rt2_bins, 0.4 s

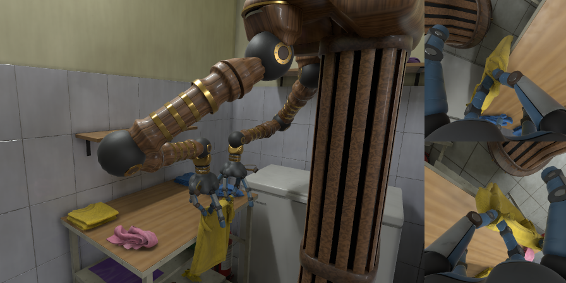R 380 -97 119, -1 14 -99, 9 99 14, 1, tips 0 -7 180, 115 0 177, -2 14 180, -115 0 177. L 381 102 122, -1 -14 -99, 35 93 -13, 1, tips 0 5 180, 115 0 177, 2 -15 180, -123 0 175. Base. Camera -196 890 592, 57 -81 -17, -82 -58 3

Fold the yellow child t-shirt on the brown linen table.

0 129 128 127 128 127 128 255 128 128 128 128 128 128 128 128 128 128 128 128 129 127 127 128 128 128 254 128 128 128 128 128 128 128 128 128 128 128 128 128 128 128
